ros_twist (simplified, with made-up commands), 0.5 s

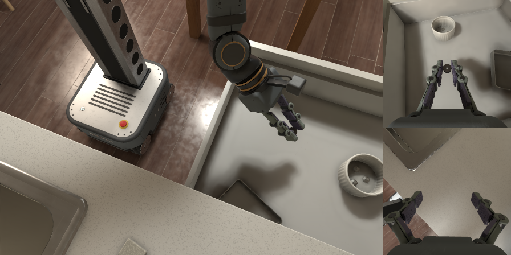R 521 -227 248, 30 31 -90, 74 -68 1, 106. L 176 758 87, 15 73 -67, 98 -21 0, 19. Camera 435 670 633, -31 -20 -93, -38 92 -7

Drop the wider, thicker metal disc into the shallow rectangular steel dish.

right_twist: {linear: {x: 0.000, y: 0.000, z: 0.000}, angular: {x: 0.00, y: 0.00, z: 0.00}}
right_gripper: {position: 0.106}
left_twist: {linear: {x: 0.162, y: -0.061, z: -0.004}, angular: {x: -0.11, y: 0.05, z: -0.66}}
left_gripper: {position: 0.010}
